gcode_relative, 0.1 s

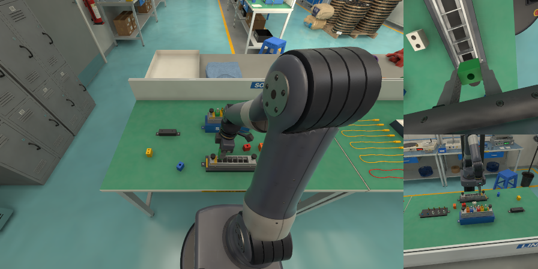R 384 63 118, -8 10 -99, -100 0 8, 33. Base. Head 0 52. Camera 16 154 713, 62 0 -78, 0 -100 0

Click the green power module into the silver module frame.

G91 G1 X0.2 Y0.2 Z-1.0 A0.0 B0.0 C0.0 S0.0
